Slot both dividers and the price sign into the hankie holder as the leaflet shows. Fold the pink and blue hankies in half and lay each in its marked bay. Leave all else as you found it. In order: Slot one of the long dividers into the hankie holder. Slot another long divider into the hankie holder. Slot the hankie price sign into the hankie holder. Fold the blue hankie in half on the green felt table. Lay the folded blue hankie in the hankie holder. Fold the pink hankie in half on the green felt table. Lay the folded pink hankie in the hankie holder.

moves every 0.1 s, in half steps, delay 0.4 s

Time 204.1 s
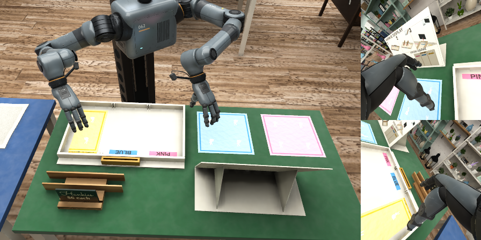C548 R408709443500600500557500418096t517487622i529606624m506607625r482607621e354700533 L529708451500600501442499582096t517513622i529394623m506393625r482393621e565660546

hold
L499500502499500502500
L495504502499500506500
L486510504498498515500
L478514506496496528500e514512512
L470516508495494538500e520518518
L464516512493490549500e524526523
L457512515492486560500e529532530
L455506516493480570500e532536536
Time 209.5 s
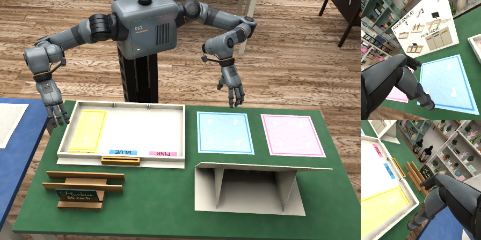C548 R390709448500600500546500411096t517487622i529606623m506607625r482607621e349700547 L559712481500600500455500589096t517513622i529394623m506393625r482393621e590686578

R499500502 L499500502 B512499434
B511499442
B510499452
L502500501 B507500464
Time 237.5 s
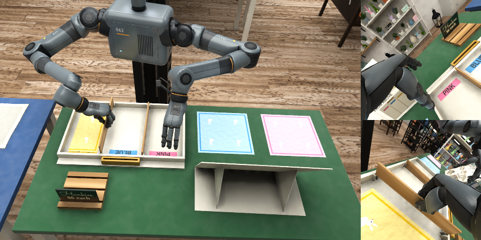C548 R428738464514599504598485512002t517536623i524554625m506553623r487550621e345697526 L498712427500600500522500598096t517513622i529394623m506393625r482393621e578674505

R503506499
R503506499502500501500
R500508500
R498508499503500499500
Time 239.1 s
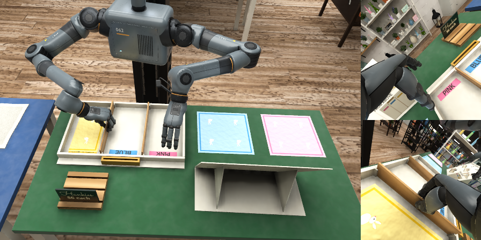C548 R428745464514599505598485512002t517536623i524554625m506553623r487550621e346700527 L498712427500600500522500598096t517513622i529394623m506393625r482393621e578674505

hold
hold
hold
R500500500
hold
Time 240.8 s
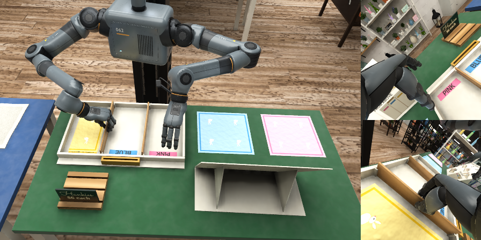C548 R428745464514599505598485512006t517534624i524557625m506555624r487552621e346700527 L498712427500600500522500598096t517513622i529394623m506393625r482393621e578674505

hold
Rr500501500
hold
hold
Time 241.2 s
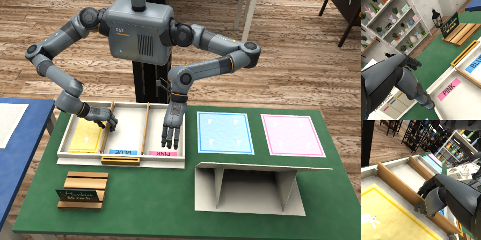C548 R428745464514599505598485512023t517527624i525566625m506565625r486566621e346700527 L498712427500600500522500598096t517513622i529394623m506393625r482393621e578674505

R500494500
R502476501
R504454500500504500500
R504430489500510500500
R502422471500518500500
R498438451499528502500
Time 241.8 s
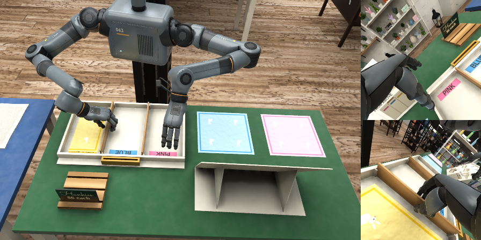C548 R428744464514599505598485512024t517526624i525567625m506567624r486567621e346700526 L498712427500600500522500598096t517513622i529394623m506393625r482393621e578674505

R496460438499534502500
R491476433500536500500
R492482432500536500500
R492484432501536503500e507482479
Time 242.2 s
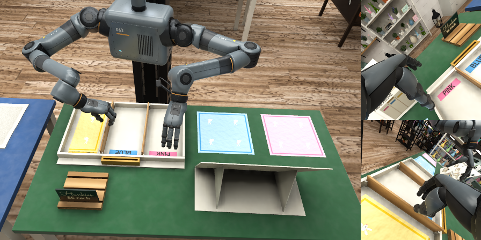C548 R429730460514599504599485502024t517526624i525567625m506567624r486567621e345695525 L498712427500600500522500598096t517513622i529394623m506393625r482393621e578674505

R492484432499536502500
R492484432499536502500
R491484433499536502500
R490484432499536502500
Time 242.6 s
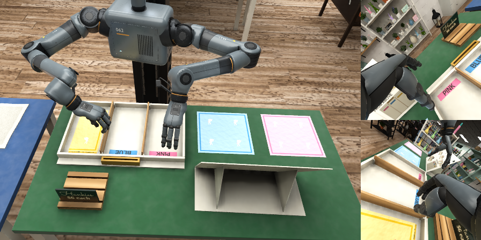C548 R427725445514599501596487476024t517526624i525567625m506567624r486567621e346693521 L498712427500600500522500598096t517513622i529394623m506393625r482393621e578674505

R492484432499536502500
R492484432499536502500
R492484432499536502500
R492484432499536502500
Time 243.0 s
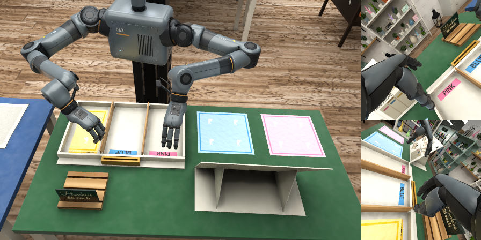C548 R425721430512599497586488451024t517526624i525567625m506567624r486567621e349689516 L498712427500600500522500598096t517513622i529394623m506393625r482393621e578674505

R492486432499536502500
R492488432498536503500
R492492432498536503500
R492496432499538502500
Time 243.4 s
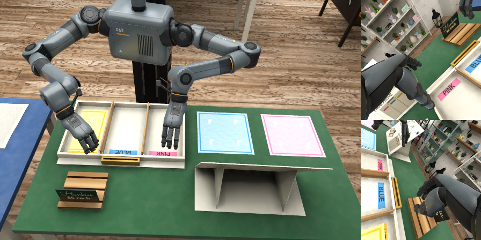C548 R423718415510599495570490430024t517526624i525567625m506567624r486567621e354687509 L498712427500600500522500598096t517513622i529394623m506393625r482393621e578674505

R492502432499536502500
R492506432499536502500
R493510434498536503500e553486466
R493512434498534503500
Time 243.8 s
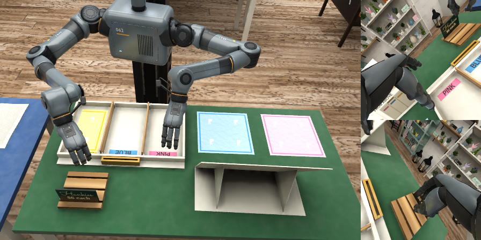C548 R422715402507600493552490415024t517526624i525567625m506567624r486567621e361685502 L498712427500600500522500598096t517513622i529394623m506393625r482393621e578674505

R493514439499532502500
R496512454499526502500
R497508469499518502500
R497506485
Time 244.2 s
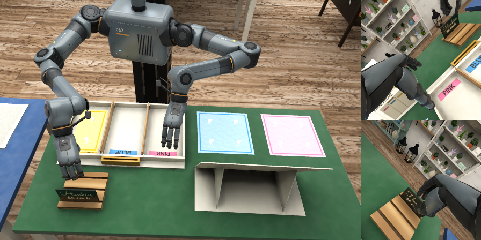C548 R419717385503600492525491403024t517526624i525567625m506567624r486567621e372683495 L498712427500600500522500598096t517513622i529394623m506393625r482393621e578674505

R497502496499502502500
hold
hold
R496518500
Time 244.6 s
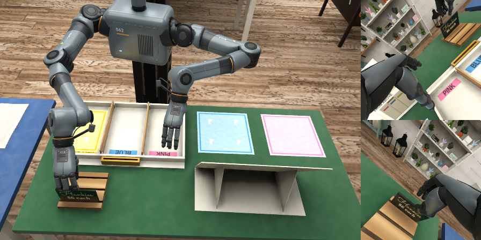C548 R419719376501600491508491401024t517526624i525567625m506567624r486567621e384681489 L498712427500600500522500598096t517513622i529394623m506393625r482393621e578674505

R492534498
R492544498
R494544499
R497544501
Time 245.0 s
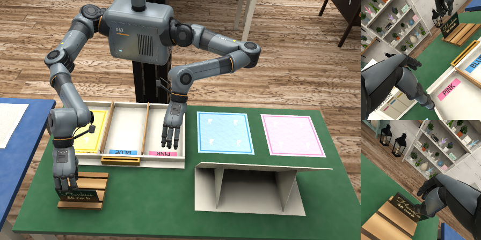C548 R418719376500600491508491401024t517526624i525567625m506567624r486567621e385681489 L498712427500600500522500598096t517513622i529394623m506393625r482393621e578674505

R500544500
R502544501
R500544500
R500540500
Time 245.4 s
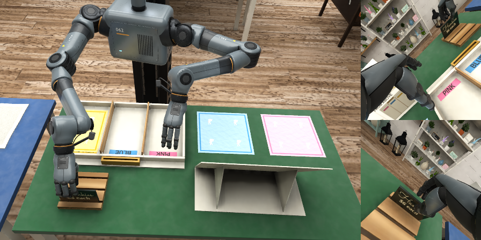C548 R417728375500600491508491401024t517526624i525567625m506567624r486567621e386684490 L498712427500600500522500598096t517513622i529394623m506393625r482393621e578674505

R500534500
R500520500
hold
hold
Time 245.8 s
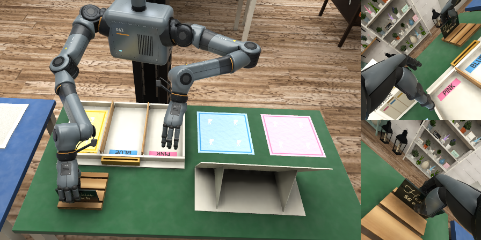C548 R417738375500600491508491401024t517526624i525567625m506567624r486567621e387688490 L498712427500600500522500598096t517513622i529394623m506393625r482393621e578674505

hold
Rt500505500i499493499m500495500r500495500
hold
Rt500505500i499494500m500495500r500495500
Rt500505500i500496500m500495500r500494500
Rt500504500i500496500m500495500r500495500
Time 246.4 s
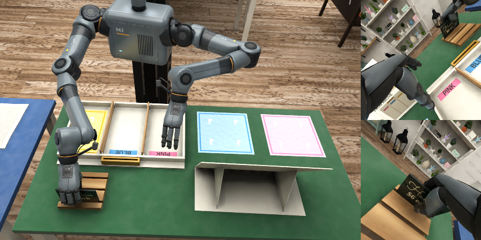C548 R417741375500600491508491401024t517526624i525567625m506567624r486567621e389690490 L498712427500600500522500598096t517513622i529394623m506393625r482393621e578674505

Rt500504500i499495500m500495500r501494500
Rt500505500i500495500m500495500r501494500
Rt500505500i499495500m500495500r501494500
Rt500502499i500498499m500500499r500495500
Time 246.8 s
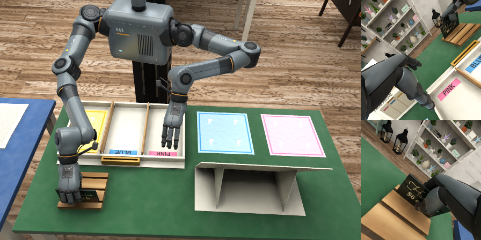C548 R417741375500600491508491401011t517532624i525560625m506560625r486561621e389690490 L498712427500600500522500598096t517513622i529394623m506393625r482393621e578674505

Rt500506498i500496498m500500499
Rt501512496i499494497m500499499r500497499
Rt501514495i499492497m500497499r500497499
hold
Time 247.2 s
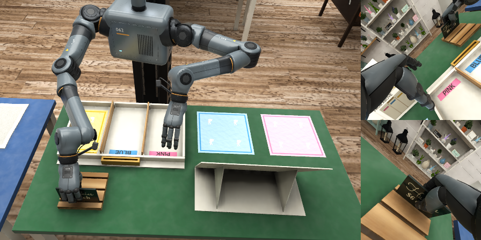C548 R417741375500600491508491401003t517536624i524556625m506555625r487553621e389690490 L498712427500600500522500598096t517513622i529394623m506393625r482393621e578674505

Ri499491497
R500488500r500496498
R500468500t502513496
R503448506e478480499
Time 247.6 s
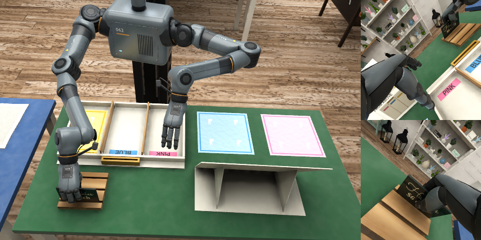C548 R417741375500600491508491401002t517537624i524555625m506554624r487551622e389690490 L498712427500600500522500598096t517513622i529394623m506393625r482393621e578674505

R511440518e465476501
R526452540503500499500i499492497r500498499
R545474567504500500500
R556492584506502501500
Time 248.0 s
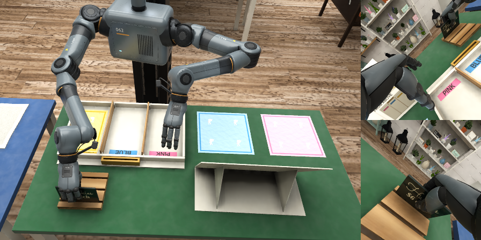C548 R417739375500600491508491401002t517536623i524555625m506554624r487551621e388689490 L498712427500600500522500598096t517513622i529394623m506393625r482393621e578674505

R561498591506502501500
R563500592507500499500
R564502591
R562502590507500499500e487512511
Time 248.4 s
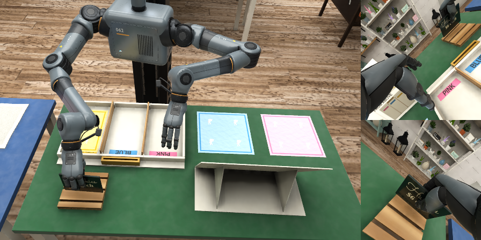C548 R421729381501600492508492401002t517536624i524555625m506554624r487551621e379687492 L498712427500600500522500598096t517513622i529394623m506393625r482393621e578674505

R561500587e494508506
R551504572504500500500e500510504
R537512553504500500500
R520512530
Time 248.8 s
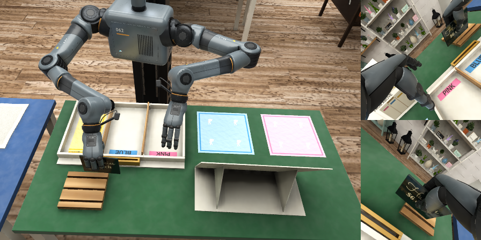C548 R434729401500600496508496400002t517536624i524555625m506554624r487551621e373692497 L498712427500600500522500598096t517513622i529394623m506393625r482393621e578674505

R508506511
R503502504
hold
hold
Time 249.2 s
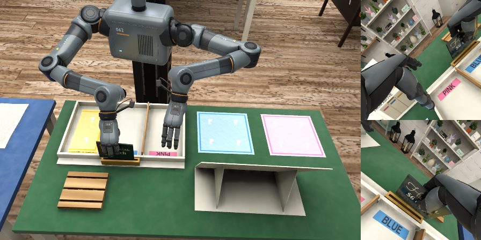C548 R446730419500600499507499400002t517536624i524555625m506554624r487551621e372694498 L498712427500600500522500598096t517513622i529394623m506393625r482393621e578674505

R501502498
R501506498499496502500
R504510497499494502500
R504510497499494502500
R503506499499496502500
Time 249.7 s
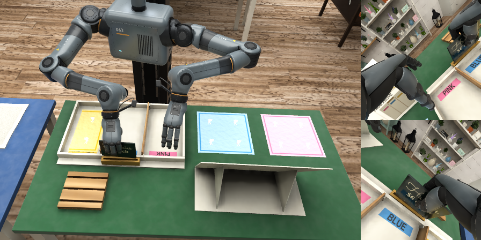C548 R447731420500600499507499400002t517536624i524555625m506554624r487551621e372695498 L498712427500600500522500598096t517513622i529394623m506393625r482393621e578674505

hold
R500502500
R500506500
R500508500
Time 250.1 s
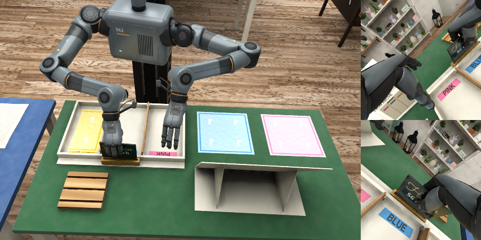C548 R448733420499600499511499401002t517536624i524555625m506554624r487551621e373696498 L498712427500600500522500598096t517513622i529394623m506393625r482393621e578674505

R499504497
R501502498
R503502502
R504502505
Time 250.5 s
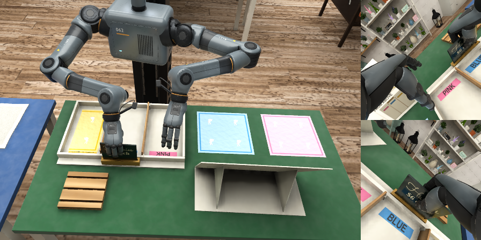C548 R448734420498600499512499401002t517536624i524555625m506554624r487551621e373696498 L498712427500600500522500598096t517513622i529394623m506393625r482393621e578674505

R503502504
R502504501
R503506499
R501506498499500497500
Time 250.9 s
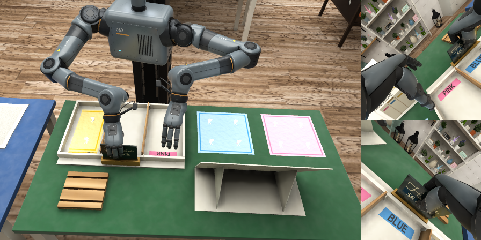C548 R449735419498600499511499401002t517536624i524555625m506554624r487551621e373696498 L498712427500600500522500598096t517513622i529394623m506393625r482393621e578674505

R498506499
R497506498499500497500
R497506501500500496500
R496508503
